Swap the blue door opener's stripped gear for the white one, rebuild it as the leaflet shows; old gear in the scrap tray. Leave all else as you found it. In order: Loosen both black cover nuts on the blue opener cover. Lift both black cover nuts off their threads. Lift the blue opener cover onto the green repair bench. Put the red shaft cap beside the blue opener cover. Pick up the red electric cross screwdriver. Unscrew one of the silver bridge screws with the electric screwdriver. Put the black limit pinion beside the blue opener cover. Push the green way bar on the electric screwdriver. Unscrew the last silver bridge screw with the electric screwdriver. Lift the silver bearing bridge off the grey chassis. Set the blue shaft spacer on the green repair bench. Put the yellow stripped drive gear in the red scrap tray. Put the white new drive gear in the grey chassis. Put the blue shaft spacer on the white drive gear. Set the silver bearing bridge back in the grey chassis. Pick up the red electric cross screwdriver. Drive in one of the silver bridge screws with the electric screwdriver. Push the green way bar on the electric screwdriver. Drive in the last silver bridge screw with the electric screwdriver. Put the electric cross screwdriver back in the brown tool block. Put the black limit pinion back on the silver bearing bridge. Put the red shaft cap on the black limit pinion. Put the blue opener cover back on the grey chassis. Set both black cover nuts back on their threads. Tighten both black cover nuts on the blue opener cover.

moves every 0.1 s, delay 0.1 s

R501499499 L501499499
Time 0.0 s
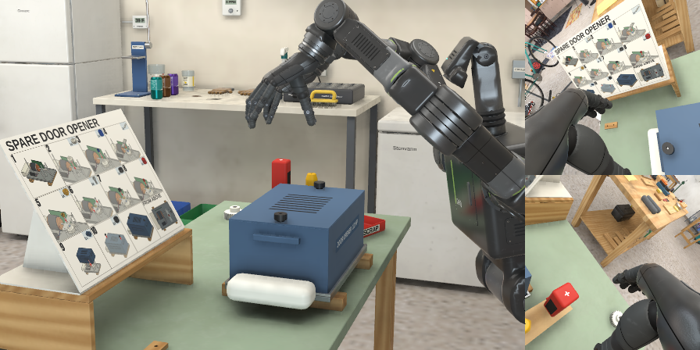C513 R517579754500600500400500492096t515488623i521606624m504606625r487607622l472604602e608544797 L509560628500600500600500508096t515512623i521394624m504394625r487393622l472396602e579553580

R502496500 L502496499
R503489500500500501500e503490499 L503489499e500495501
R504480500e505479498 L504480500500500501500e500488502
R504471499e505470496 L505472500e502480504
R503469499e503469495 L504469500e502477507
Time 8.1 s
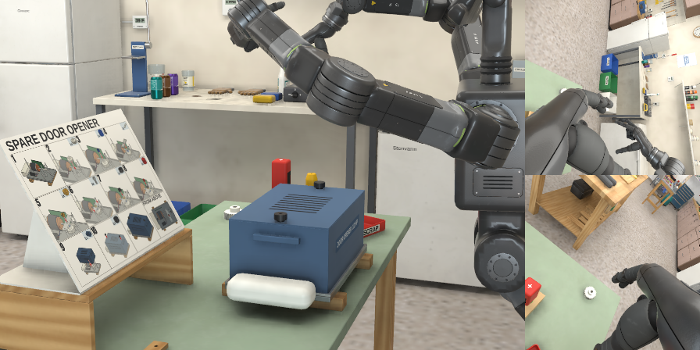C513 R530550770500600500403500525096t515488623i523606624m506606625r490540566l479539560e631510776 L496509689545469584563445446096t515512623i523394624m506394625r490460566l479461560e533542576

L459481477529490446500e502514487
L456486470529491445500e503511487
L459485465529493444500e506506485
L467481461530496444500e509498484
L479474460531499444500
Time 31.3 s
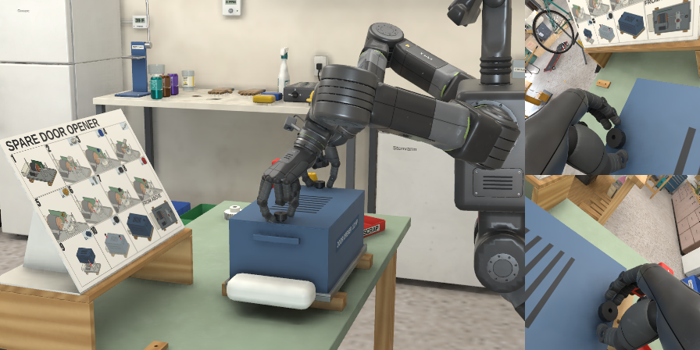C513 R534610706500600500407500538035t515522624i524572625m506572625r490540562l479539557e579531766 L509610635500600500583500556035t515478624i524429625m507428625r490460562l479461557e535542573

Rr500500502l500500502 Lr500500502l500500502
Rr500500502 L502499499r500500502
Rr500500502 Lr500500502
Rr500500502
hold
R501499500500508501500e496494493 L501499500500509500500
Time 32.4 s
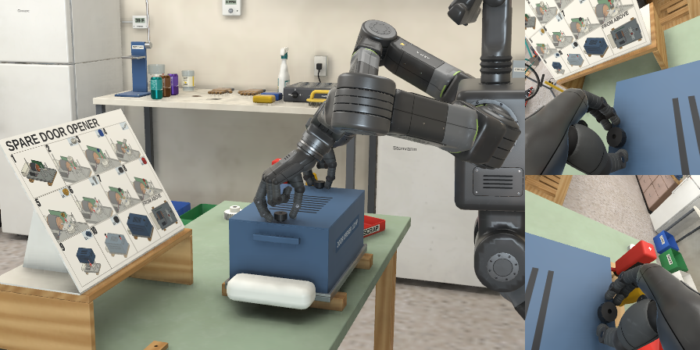C513 R534610706500600499437500578034t515522624i523571625m506572625r490540566l479539559e571530755 L509610635501600500600499507035t515478624i523428626m506428625r490460565l479461560e543544559

R501500501500552500500 L501498501501553501500
R501499502500549500500e487508480 L501499502501548501500
R501499502500548499500 L501499502501545500500
R501499501500548499500 L501498501501544500500
R501500501500549500500 L500498501501543500500
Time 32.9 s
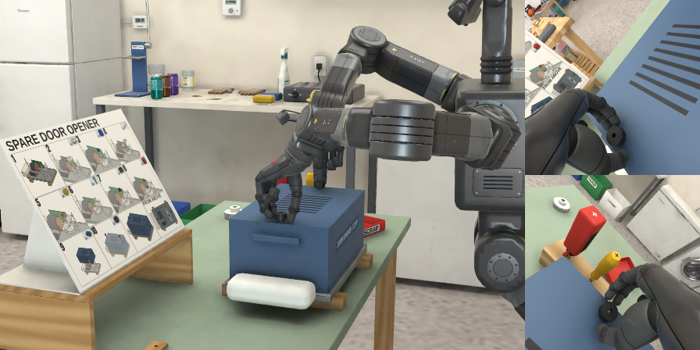C513 R534609705499600500518500598034t515522624i523571625m506572625r490540566l479539559e563534744 L509610634500600499571499430035t515478624i523428626m506428625r490460565l479461560e555552545

R500499501500548500500e495509497 L500498501501542500500
R501500501500548500500 L501499501500545500500
R501499501500548500500 L501499501500547501500
R501500501500551500500 L501499501500552500500
R501499502499554500500 L501499501501556500500e471504530
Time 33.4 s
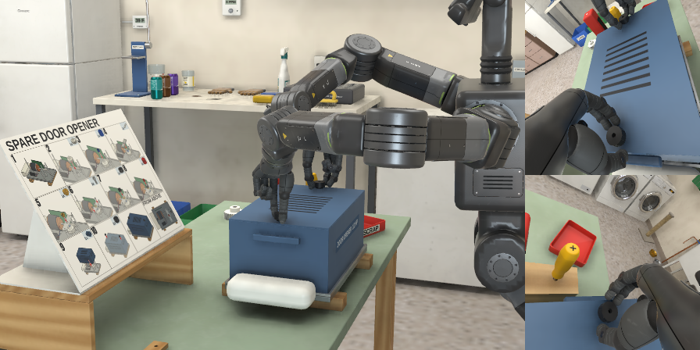C513 R534610705500600500588500548034t515522624i523571625m506572625r490540566l479539559e561539745 L509610634500600499498499400035t515478624i523428626m506428625r490460565l479461560e549555550

R501499501499556501500 L502498502501560500500
R502499501499556500500e514500528 L502498502500560500500e467500541
R502499501500557500500 L502499501499560500500
R502499501500557500500 L501499500499560500500e472497548
R501498501500557501500 L501499500499560501500
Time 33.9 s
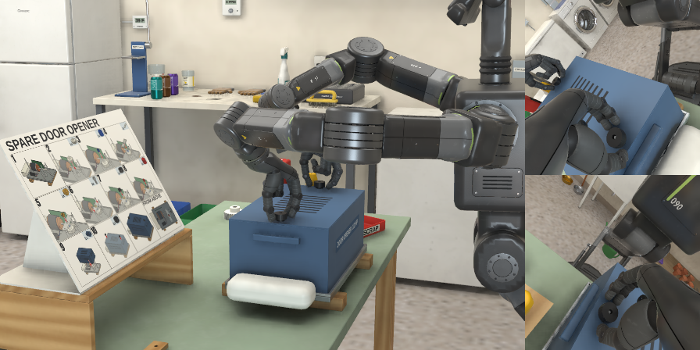C513 R534610705500600500594500465034t515522624i523571625m506572625r490540566l479539559e566540755 L509610635500600501421500439035t515478624i523428626m506428625r490460565l479461560e536556565

R502499501499554501500t500501500i500499500m500497499 L501499500499557501500t500499500i500503500m500502500
R502498501499538501500t500507500i500493500m500492499 L501499501499540500500t500493500i500508500m500507500e489497529
R502498501499517501500t500511500i500489500m500489500 L500498501499518500500t500489500i500512500m500512500
Rt500508500i500492500m500494500 L500498500499505501500t500490500i500506500
R500499499500498500500t500503499i500501500m500499499r500500499 L500500498499499501500t500503500i500501500m500505500
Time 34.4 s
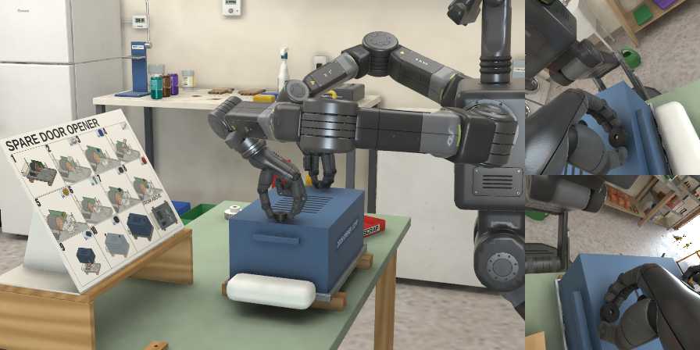C513 R534609706500600500548500412021t515528624i524564625m507565626r490540566l479539559e577537769 L509609635501600501400501509021t515473624i524436626m506437625r490460565l479461560e529555581

R500500500500481500500t501512495i499498498m499495496r500500497l500500498 L500500499499480501500t501492498i499506498m500502498l500500499
R500500500500460500500t502521492i499494497m499491495l501500497e476507475 L500500499500458500500t502481494i499512496m499507496r500500497l501500498
R501499499500446500500t501519493i499492497r500500497 L500499499500444500500t504471489i498516494m499511494l501500497e518503459
R501498498501443500500t500521493i499489497m500487495r500500497l501501498 L500499498500439500500
R502498498501443500500t500522492i498489497m500486495r500500497l500500498 L501499498500439500500i497517494m500511495r500500497l501500497e528499452
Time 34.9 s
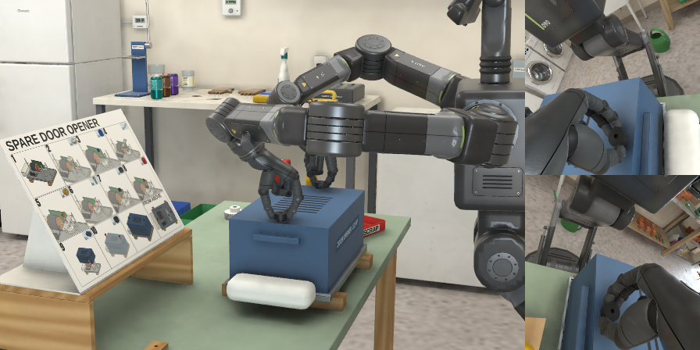C513 R533610706500600500585500448018t517531623i524564624m506565624r490540563l479540556e568540758 L508610635500600500410500457017t513470623i525437626m506439624r490460563l479461557e534556568

R502498499500443501500t499523492r500500497l500500498 L502498499500439500500t506474491m500511496
R502498499500442500500t499524491i498490497r500500497l500500498 L502499499500439501500r500500497l500500498
R502499499501442500500l500501498e489495473 L502499499501439501500r500500497l500500498e536497461
R502499499501445500500 L502499499501443501500
R502499500501449500500r500501498l500501498 L503499500501448500500t507474490r499499498l500499498e526490477
